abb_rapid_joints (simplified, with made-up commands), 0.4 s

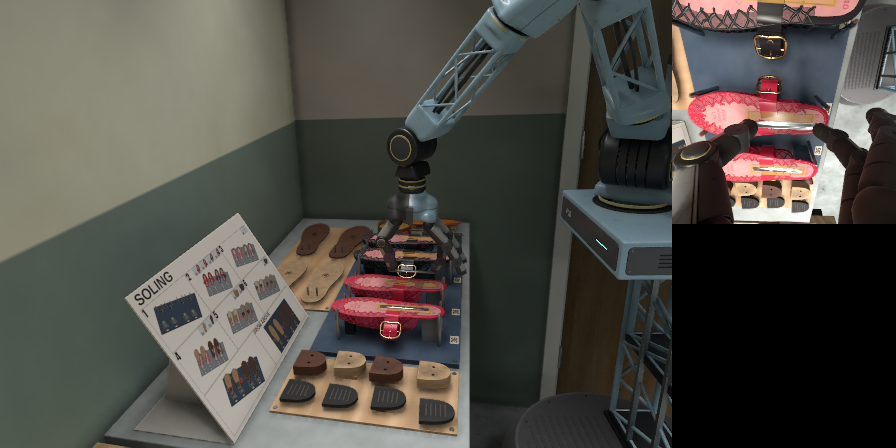R joints -55 37 -58 128 49 42 151, 554 66 120, 0 -1 -100, -99 14 0, 75, tips 0 -48 176, 30 111 167, 0 50 178, -30 110 168. Torso joints 489. Camera 592 1146 604, 12 -94 -33, -99 -10 -6
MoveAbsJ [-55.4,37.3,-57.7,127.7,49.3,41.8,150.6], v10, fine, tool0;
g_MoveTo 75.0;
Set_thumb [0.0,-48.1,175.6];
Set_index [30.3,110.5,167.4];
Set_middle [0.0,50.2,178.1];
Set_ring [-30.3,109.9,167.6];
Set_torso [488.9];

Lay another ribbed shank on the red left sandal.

MoveAbsJ [-55.6,37.3,-57.4,127.6,49.6,41.8,150.9], v20, fine, tool0;
g_MoveTo 60.0;
Set_thumb [0.0,-45.1,175.2];
Set_middle [0.0,46.0,177.2];
Set_ring [-30.3,109.9,167.5];
